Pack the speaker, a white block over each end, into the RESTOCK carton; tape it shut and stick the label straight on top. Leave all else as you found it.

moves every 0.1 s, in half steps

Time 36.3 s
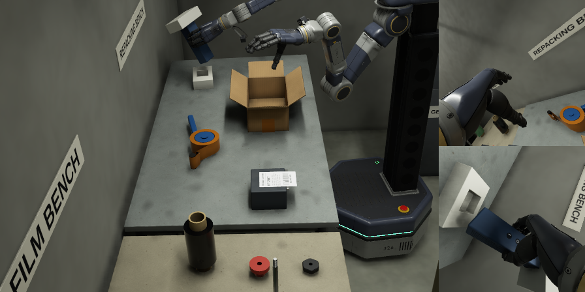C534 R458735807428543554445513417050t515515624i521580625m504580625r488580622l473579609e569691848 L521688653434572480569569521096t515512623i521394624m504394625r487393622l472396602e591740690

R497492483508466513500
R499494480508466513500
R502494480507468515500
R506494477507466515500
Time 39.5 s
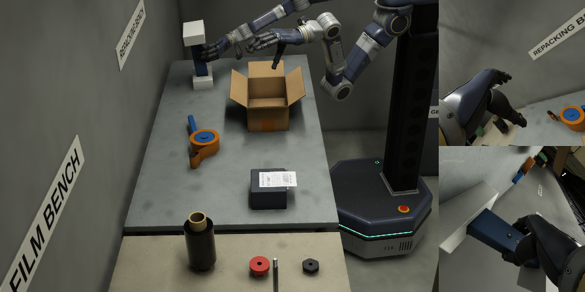C534 R460746794400507497503508400050t515515624i521580625m504580625r488580622l473579609e578711850 L521688653434572480569569521096t515512623i521394624m504394625r487393622l472396602e591740690

R511504505494500508500
R511504505494500508500
R508502506491500509500
R508502506493500507500
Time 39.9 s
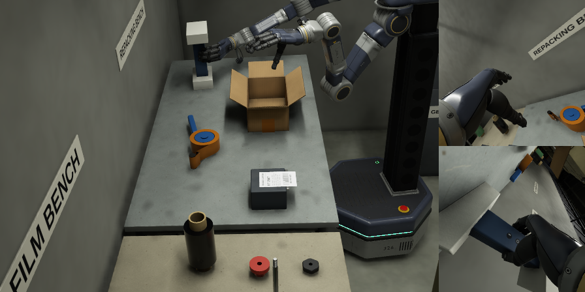C534 R462747796400501497503502400050t515515624i521580625m504580625r488580622l473579609e580717850 L521688653434572480569569521096t515512623i521394624m504394625r487393622l472396602e591740690

R506506502
R504506501
R504508498
R503508500
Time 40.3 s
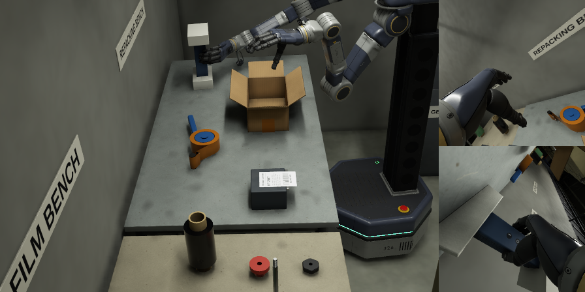C534 R462750796400500497503501400050t515515624i521580625m504580625r488580622l473579609e581719849 L521688653434572480569569521096t515512623i521394624m504394625r487393622l472396602e591740690

R503508500
R503506500
R504506498
R504504498
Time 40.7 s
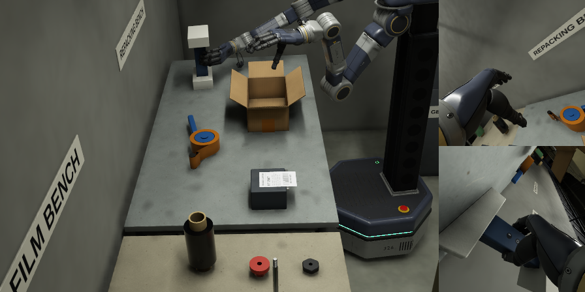C534 R462752796400500497503501400050t515515624i521580625m504580625r488580622l473579609e581720848 L521688653434572480569569521096t515512623i521394624m504394625r487393622l472396602e591740690

R503502500
R503502500
hold
hold
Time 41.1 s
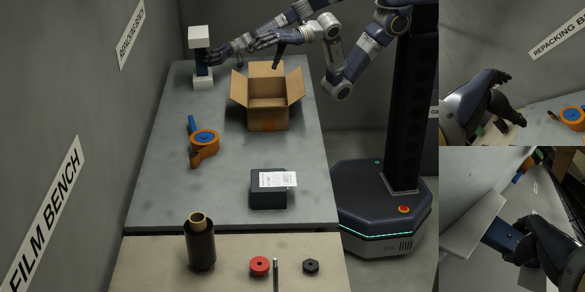C534 R463752796400500497503501400050t514515624i521580625m504580625r488580622l473579609e581721847 L521688653433572480569570521096t515512623i521394624m504394625r487393622l472396602e591740690

R508490499502502501500
R520480497502504501500
R552482493500510500500
R583488490500518500500
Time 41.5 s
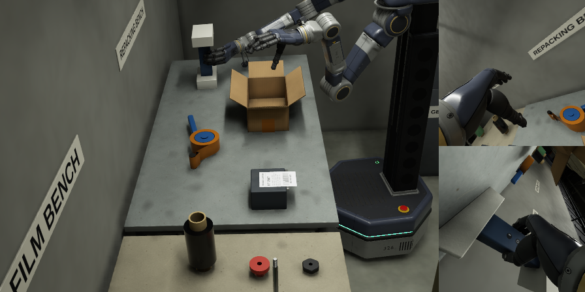C534 R467751796400500501499502400050t514515624i521580625m504580625r488580622l473579609e587724851 L521688653434572480569569521096t515512623i521394624m504394625r487393622l472396602e591740690

R600492487500522500500t500539488m501490498r499494499l499497500
R600492487500522503500
R598494486500520503500
R595498487500520500500l500496501
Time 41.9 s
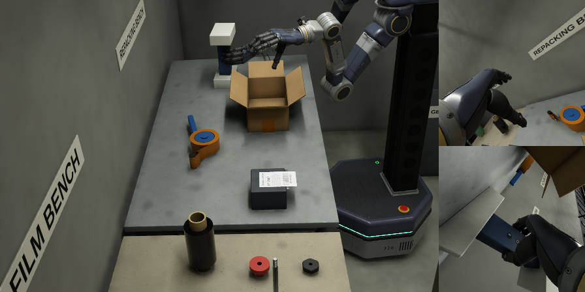C534 R491750794402500520480502402050t515515624i521580625m504580625r487580622l472579609e612743847 L521688653434572480569569521096t515512623i521394624m504394625r487393622l472396602e591740690

R588504486500520500500
R574506489500518497500
R535498495496510488500l500498500
R493488503492502477500e469496520
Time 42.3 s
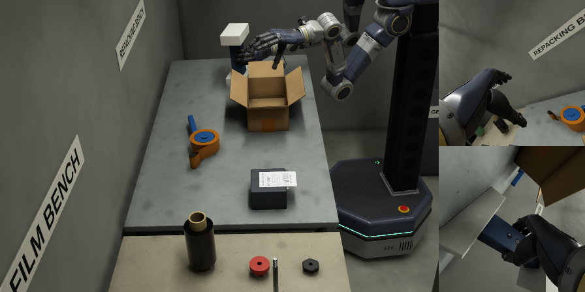C534 R503751794405504530470502405050t515515624i521580625m504580625r487580622l473579610e630752834 L522688652433572480569570521096t515512623i521394624m504394625r487393622l472396602e591740690

R471486506490500469500e432480547
R463486508488498465500e416464556
R461486509488500465500e412448558
R463488511488500465500e412438555
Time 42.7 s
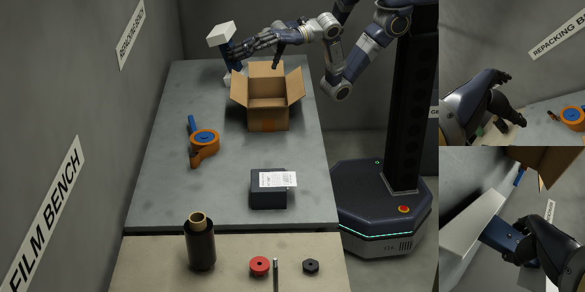C534 R494750796410534529471503404050t515515624i521580625m504580625r487580622l473579609e614745845 L521688653434572480569569521096t515512623i521394624m504394625r487393622l472396602e590740690

R463492511489500463500e414430549
R460494511489500463500
R460498511488500465500
R462502512488500465500
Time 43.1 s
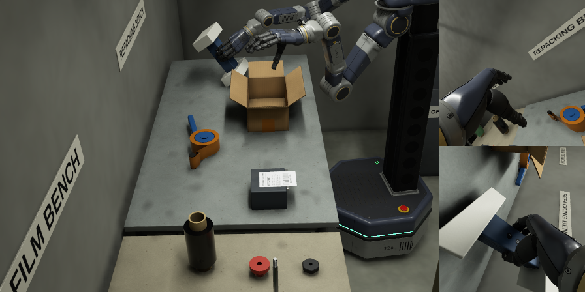C534 R486750798422557525471503404050t515515624i521580625m504580625r487580622l473579609e596729854 L521688653434572480569569521096t515512623i521394624m504394625r487393622l472396602e590740690

R465504512489500463500
R466506510489500463500
R473510508488500465500
R482512504490500466500
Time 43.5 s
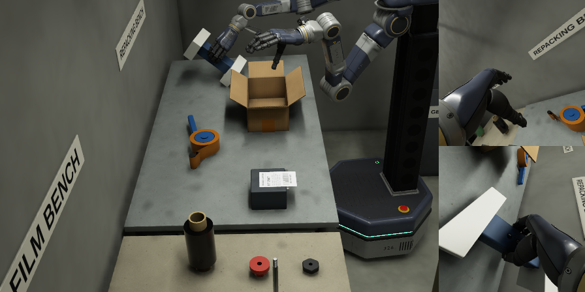C534 R479753800441578520472503404050t515515624i521580625m504580625r487580622l472579609e582717852 L521688653434572480569569521096t515512623i521394624m504394625r487393622l472396602e590740690

R501514498490500466500
R518516496488500465500
R530520492488500465500
R534524490490500466500
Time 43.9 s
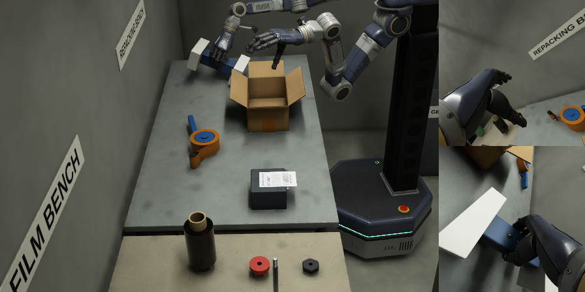C534 R483759799468594511473502404050t515515624i521580625m504580625r487580622l472579609e576714847 L521688653434572480569569521096t515512623i521394624m504394625r487393622l472396602e590740690

R534526490490500466500
R533524491491500467500
R527520492491500471500m500490498r501494499l501498500
R519516494493500475500
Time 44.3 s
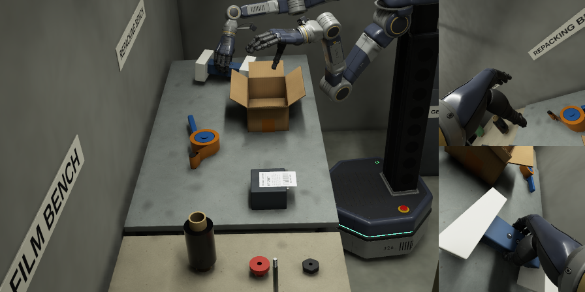C534 R490766797491599505474502403050t515515624i521580625m504580625r487580622l473579609e573714843 L521688653434572480569569521096t515512623i521394624m504394625r487393622l472396602e590740690

R512502496495500479500e478482479
R507488497496500485500e480478483
R503486500
R503490500
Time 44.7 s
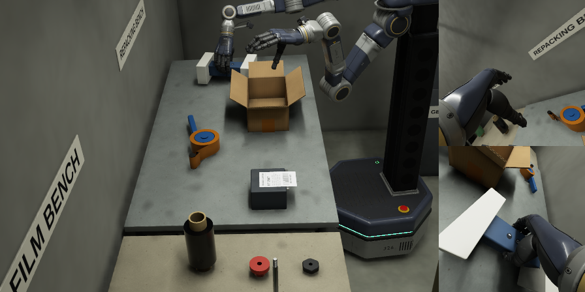C534 R491765797500600502474502403050t515515624i521580625m504580625r488580622l473580609e569711840 L521688653434572480569569521096t515512623i521394624m504394625r487393622l472396602e590740690

hold
hold
hold
hold
R503474500
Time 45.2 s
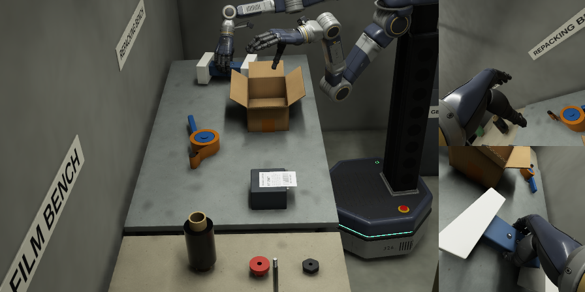C534 R491765797500600502474502403050t515515624i521580625m504580625r488580622l473580609e569711840 L521688653434572480569569521096t515512623i521394624m504394625r487393622l472396602e590740690

R504452498
R505434493500502500500
R505422489500504500500
R506410482499508502500e494464513
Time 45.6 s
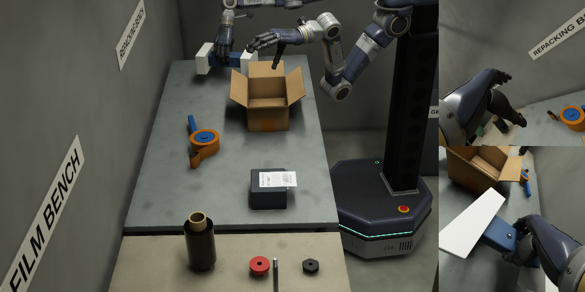C534 R492750795500600502472502404050t514515624i521580625m504580625r488580622l473580609e569707842 L521688653434572480569569521096t515512623i521394624m504394625r487393622l472396602e590740690

R508402474499510502500e494458513
R511398466500510500500e492460504
R514402459499512502500e490458503
R517420441499520502500
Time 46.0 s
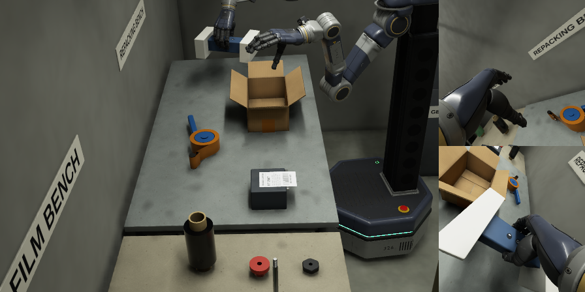C534 R494730787499600502463501407050t514515624i521580625m504580625r488580622l473580609e568698845 L521688653434572480569569521096t515512623i521394624m504394625r487393622l472396602e590740690

R522442427499530502500
R527466414498534503500
R528482409497536505500e491490489
R528492409498536503500e485486480
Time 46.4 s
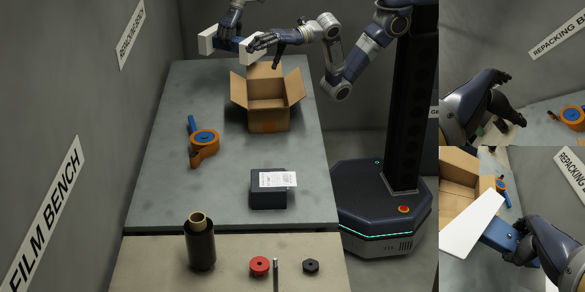C534 R499724768497600501441499419050t514515624i521580625m504580625r488580622l473580609e567695844 L521688652434572480569569521096t515512623i521394624m504394625r487393622l472396602e590740690

R530496413499536504500e483482476
R531498414499538504500t501539488r500495499e480482469
R533498415498538503500e474478454
R535498419498536503500
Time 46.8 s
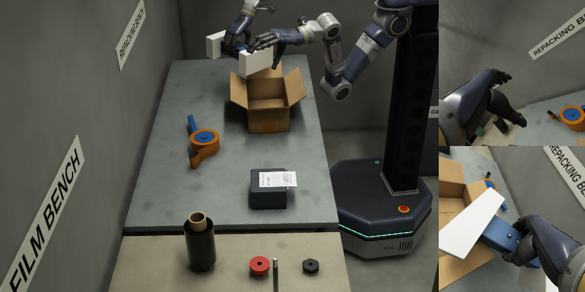C534 R505725750495600501421497438050t514515624i521580625m504580625r487580622l473580609e562690837 L521688652434572480569569521096t515512623i521394624m504394625r487393622l472396602e590740690

R535498422499536504500
R536498425499538504500
R539498427499538504500
R541500428499536504500e479480412
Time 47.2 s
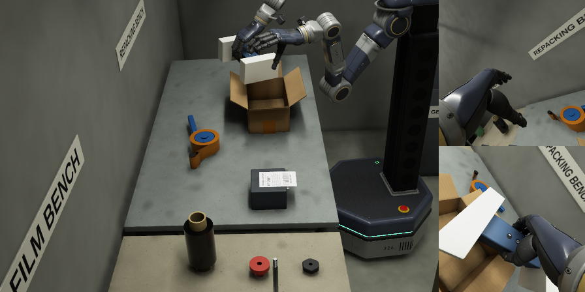C534 R513725733492600503408494462050t514515624i521580625m504580625r487580622l473580609e557687822 L521688652434572480569569521096t515512623i521394624m504394625r487393622l472396602e590740690

R544502428499536504500
R546504432502536504500t502539488l500497500
R547506437502536504500
R541512448500532503500
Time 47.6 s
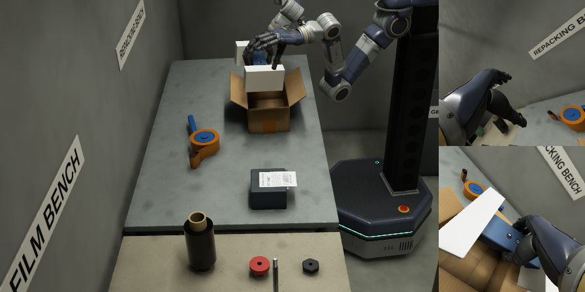C534 R521727720491599506401491485050t515515624i521580625m504580625r487580622l473580609e555685800 L521688652434572480569569521096t515512623i521394624m504394625r487393622l472396602e590740690

R534516458500526503500
R525522471502518501500e509506450
R518526481502510501500e507506466
R510516493
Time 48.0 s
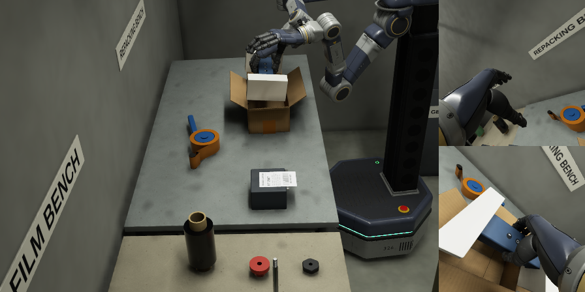C534 R527733713490599508400490500050t515515624i521580625m504580625r487580622l473579609e557687788 L521688652434572480569569521096t515512623i521394624m504394625r487393622l472396602e590740690

hold
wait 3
R503496502
R502496504
hold
